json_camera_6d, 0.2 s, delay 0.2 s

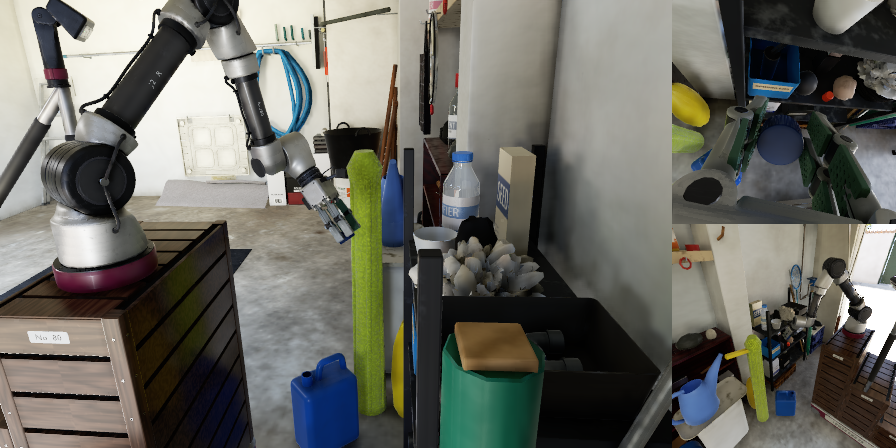R 25 13 1164, 57 82 -2, -36 23 -90, 44. Camera 1208, -5 -95 -31
{"arm": {"position": [0.025, 0.013, 1.164], "rotation": [0.738, -0.524, -0.425, -0.357, 0.231, -0.905], "gripper": 0.044}}

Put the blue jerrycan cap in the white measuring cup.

{"arm": {"position": [0.077, -0.047, 1.079], "rotation": [0.689, -0.613, -0.386, -0.277, 0.270, -0.922], "gripper": 0.038}}
